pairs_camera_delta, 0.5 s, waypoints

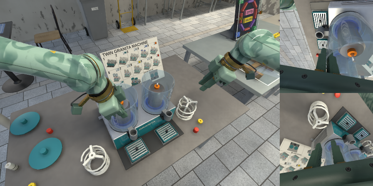R 267 -33 556, -38 55 75, -17 75 -64, 24. L -57 70 456, 34 57 75, -26 -71 66, 4. Base. Head 0 49. Camera 657, 0 -66 -75

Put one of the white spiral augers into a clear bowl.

R: position x=+40 y=+28 z=+72 rotation rx=-2.0 ry=-0.8 rz=-8.3 | L: position x=-3 y=+8 z=+10 rotation rx=-1.2 ry=+0.3 rz=-0.2 grip=-4 | base forward=+0 left=+0 turn_left=+0.0 | head pan=-0.1 tilt=+0.0
